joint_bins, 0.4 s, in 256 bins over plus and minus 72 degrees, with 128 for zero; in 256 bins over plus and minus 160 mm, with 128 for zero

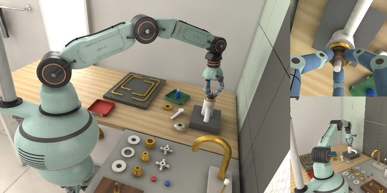R joints 58 59 47 -3 67 -139, 333 -615 164, -8 -14 -99, 13 98 -15, 22, tips 0 -17 147, 14 9 146, -20 12 147. Torso joints 301. Base. Camera -609 -526 696, 81 22 -54, 29 -96 4

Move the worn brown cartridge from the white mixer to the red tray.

128 126 126 128 132 127 3 128 132 126 123 126 125 133 125 126 128 128 128 128
